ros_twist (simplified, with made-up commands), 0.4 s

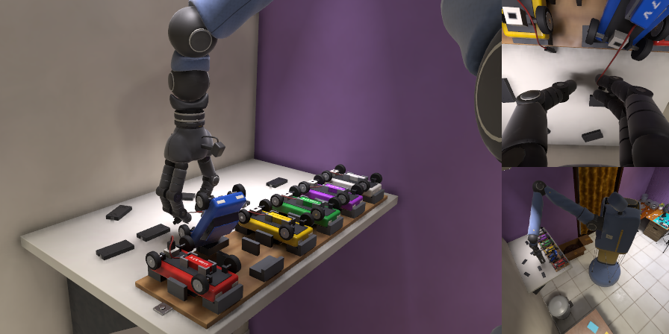R 449 -729 867, 0 1 -100, 65 76 0, 30, tips 0 -27 177, 15 26 178, -15 26 178. Base. Camera 356 109 1231, -4 -95 -31, -100 3 3

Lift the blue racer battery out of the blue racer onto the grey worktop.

twist: {linear: {x: 0.087, y: 0.101, z: 0.000}, angular: {x: 0.00, y: 0.00, z: 0.00}}
gripper: {position: 0.030}
thumb: {thumb_x: 0.000, thumb_y: 0.000, thumb_z: 0.000}
index: {index_x: 0.000, index_y: 0.002, index_z: 0.002}
middle: {middle_x: 0.000, middle_y: -0.004, middle_z: 0.000}
cmd_vel: {linear: {x: 0.000, y: 0.000}, angular: {z: 0.000}}
